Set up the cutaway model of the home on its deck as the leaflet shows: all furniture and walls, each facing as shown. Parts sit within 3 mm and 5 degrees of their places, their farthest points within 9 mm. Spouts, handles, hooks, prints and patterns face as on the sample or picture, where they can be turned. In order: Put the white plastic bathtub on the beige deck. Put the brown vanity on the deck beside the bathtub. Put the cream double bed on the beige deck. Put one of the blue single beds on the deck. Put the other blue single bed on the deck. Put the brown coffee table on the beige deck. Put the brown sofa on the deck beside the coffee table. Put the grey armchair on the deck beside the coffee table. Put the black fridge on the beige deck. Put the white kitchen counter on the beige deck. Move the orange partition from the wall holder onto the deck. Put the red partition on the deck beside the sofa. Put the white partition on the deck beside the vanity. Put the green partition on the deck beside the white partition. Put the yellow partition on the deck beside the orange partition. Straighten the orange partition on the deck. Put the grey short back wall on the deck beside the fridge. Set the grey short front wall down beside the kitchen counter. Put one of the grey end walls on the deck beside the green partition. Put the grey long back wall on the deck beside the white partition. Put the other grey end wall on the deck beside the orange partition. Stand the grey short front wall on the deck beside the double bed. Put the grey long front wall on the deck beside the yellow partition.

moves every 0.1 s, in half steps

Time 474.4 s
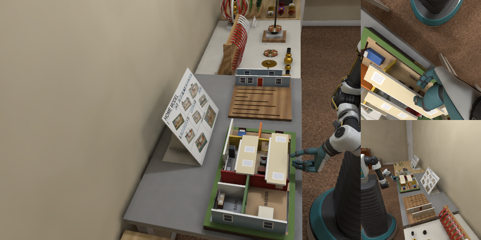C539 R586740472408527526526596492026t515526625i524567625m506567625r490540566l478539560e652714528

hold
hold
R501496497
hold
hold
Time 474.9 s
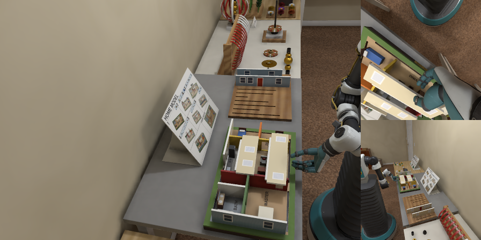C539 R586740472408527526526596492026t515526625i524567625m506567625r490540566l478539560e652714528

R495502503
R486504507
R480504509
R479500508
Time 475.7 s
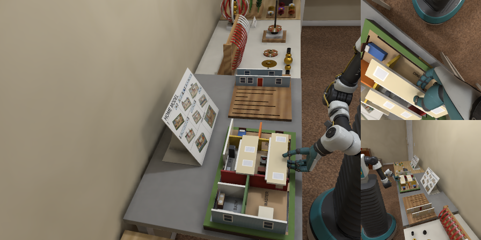C539 R579741475408527526526596493026t515526625i524567625m506567625r490540566l478539560e644711531

hold
hold
hold
Rt500506500i500496500m500495500
hold
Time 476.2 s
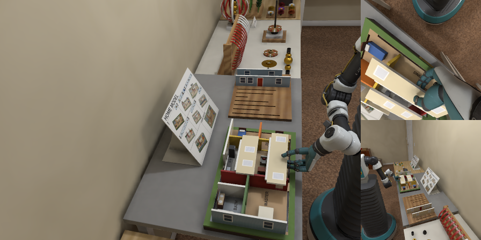C539 R579741475408527526526596492024t515528625i524566625m506566625r490540566l478539560e643711532

Rt500506500i500496500m500495500
Rt500505500i500496500m500495500
Rt500505500i500496500m500495500
Rt500504500i500496500m500495500
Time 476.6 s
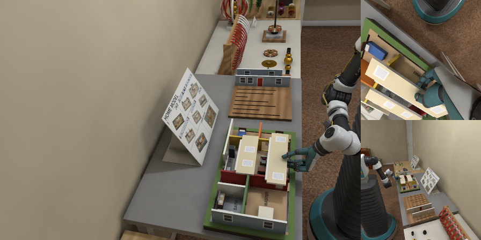C539 R579741475408528526526596492010t515535625i524561625m506559626r490540566l478539560e643711532

Rt500503500i500496500m500499500
Rt500505498i500499499m500497498
Rt501513495i499496498m499493496r500500497l501501498
Rt502519492i498493497m499490495
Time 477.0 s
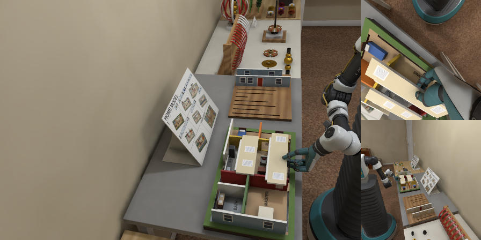C539 R578741475408527526526596492004t515539624i523558625m506558625r490540565l479539559e643711532

Rt502519492i498491497m499490495r500500497l501500497
Rt503521491i498490496m500488494r500500497l500500498
Rt503522490i499489496m500487494r500500497l500500498
Rt503520492
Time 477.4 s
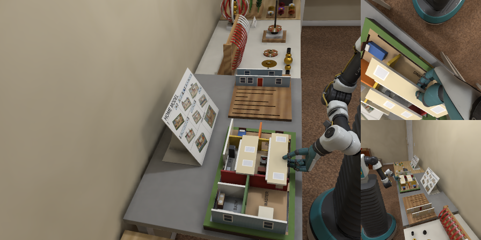C539 R578741475408527526526596493003t516539623i524557624m508557625r490540561l479540556e643711532

Rt503522491
hold
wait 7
R502488499
R502480499
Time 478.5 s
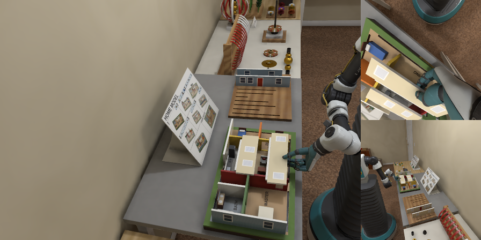C539 R579740475407527526526596493003t516539624i524557624m508557625r490540561l479540555e643711532

R502476499
R502476499
R503474498
R503474498
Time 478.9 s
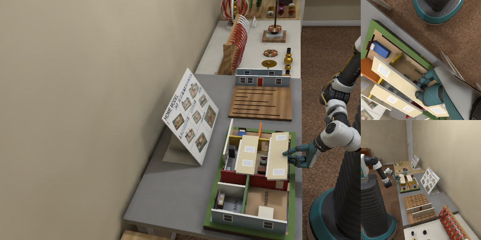C539 R579735475408528526527596492003t516539624i524557624m508556624r490540561l479540555e642711532

hold
R502492499
hold
hold
R488478501497504499500
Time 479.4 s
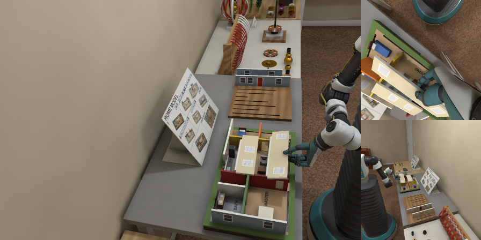C539 R579734475408528526527596492003t516539624i524557624m508556624r490540561l479540555e641710531

R472462502496510498500
R449456504491518494500
R431464506489526491500
R423466505489528491500
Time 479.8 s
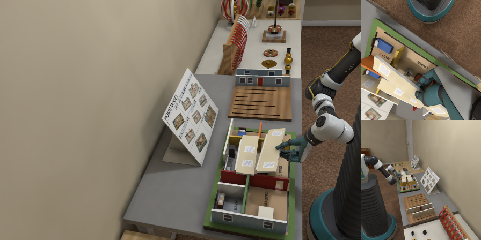C539 R569727476412533535529594484003t516539624i524557624m508556624r490540561l479540555e622702533

R426470505489528491500
R433472502489528491500
R440474501489530491500
R443476495487530492500
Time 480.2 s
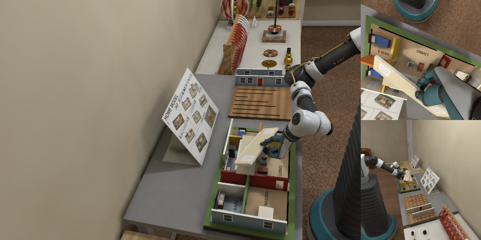C539 R555723478423541549530591471003t516539624i524557624m508556624r490540561l479540555e602684534

R448478492487528492500
R453478491489526491500
R458478488489528491500
R463480485489528491500
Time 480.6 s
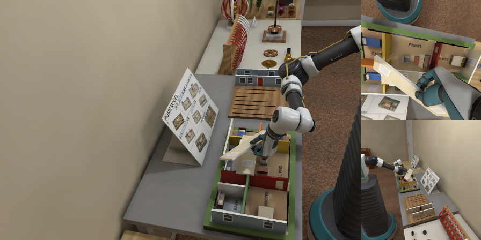C539 R545719477438550560528586457003t516539624i524557624m508556624r490540561l479540555e595676529

R469480483489528491500
R473482482489526491500
R475482481489526491500
R475484481490528492500
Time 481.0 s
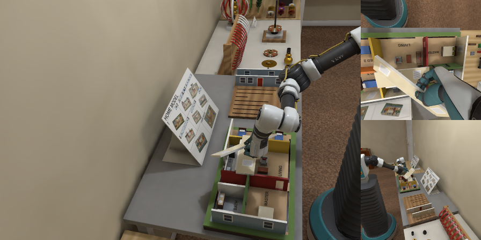C539 R539717473454559566524580445003t516539624i524557624m508556624r490540561l479540555e594676520

R475482481490528492500
R477482482488528494500
R476480483487528495500
R476482483487528495500
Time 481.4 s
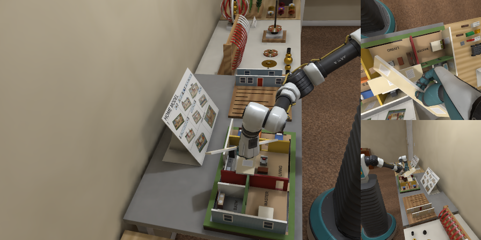C539 R534714470471567569516574435003t516539624i524557624m508556624r490540561l479540555e593675509

R476482483487528495500
R476482483487528495500
R477482484486528497500
R477482484486528497500
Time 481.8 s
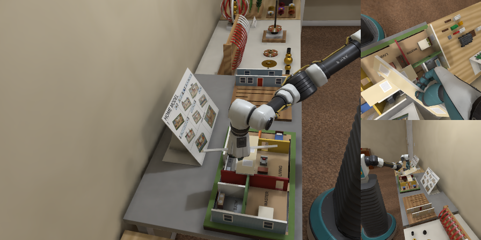C539 R529711466488574566505567426003t516539624i524557624m508556624r490540561l479540555e592671500

R475482485486528497500
R478482486484528499500
R479484488486528500500
R482484491487528502500
